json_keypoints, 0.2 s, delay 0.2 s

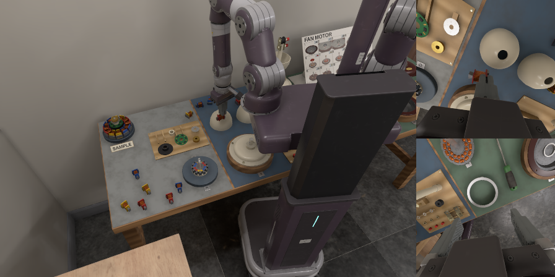R 234 -334 247, 0 0 -100, 0 -100 0, 94. L 278 288 123, 1 -1 -100, 55 -84 1, 2. Base. Camera -665 403 967, 68 -3 -73, -8 -100 -3
{"right": {"points": [234.4, -334.3, 367.3, 234.1, -277.1, 247.4, 234.2, -391.1, 247.2]}, "left": {"points": [277.4, 288.5, 242.8, 284.3, 278.4, 122.9, 272.3, 296.7, 122.7]}, "base": [0.0, 0.0, 0.000]}

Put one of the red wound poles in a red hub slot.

{"right": {"points": [233.3, -333.3, 367.3, 233.2, -276.2, 247.3, 233.2, -390.2, 247.2]}, "left": {"points": [152.2, 323.8, 242.7, 155.7, 314.5, 122.6, 147.8, 333.3, 122.7]}, "base": [0.1, -0.2, 0.000]}
